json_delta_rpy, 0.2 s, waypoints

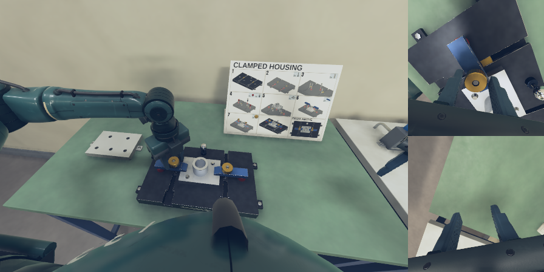R 318 -395 186, 0 1 -100, 78 63 1, 48. L 376 138 88, -1 0 -100, 73 -68 0, 42. Base. Head 7 46. Camera 109 10 489, 69 8 -72, 12 -99 0

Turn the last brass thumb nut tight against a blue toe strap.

{"right": {"position": {"x": -0.2, "y": -0.2, "z": 0.0}}, "left": {"position": {"x": -0.1, "y": 0.0, "z": -0.2}, "rotation": {"roll": 0.0, "pitch": 0.0, "yaw": 4.6}, "grip": 0.29}, "base": {"forward": -0.1, "left": 0.2, "turn_left": 0.0}, "head": {"pan": 0.2, "tilt": 0.0}}
